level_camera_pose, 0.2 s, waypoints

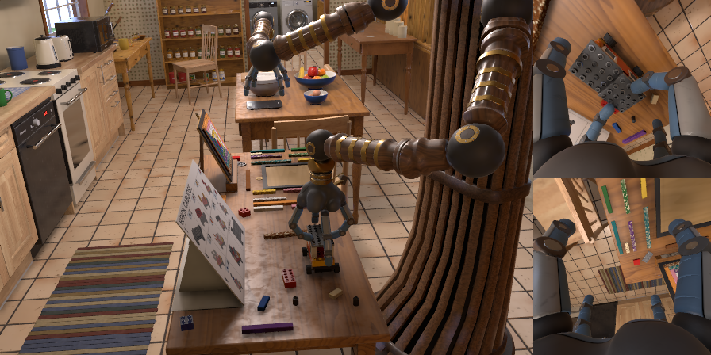R -18 523 2236, 0 100 0, -83 0 -56, 195, tips 0 -110 179, 109 0 179, 0 109 179, -109 0 179. L 124 734 1265, 0 100 1, 100 0 7, 48, tips 0 33 163, 116 0 177, 0 -34 164, -116 0 177. Base. Camera 1598, -2 39 92, 100 4 0
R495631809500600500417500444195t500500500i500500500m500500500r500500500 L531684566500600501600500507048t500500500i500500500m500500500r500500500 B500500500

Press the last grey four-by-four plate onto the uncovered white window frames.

L531684566500600501600500506032t500496498m500507496
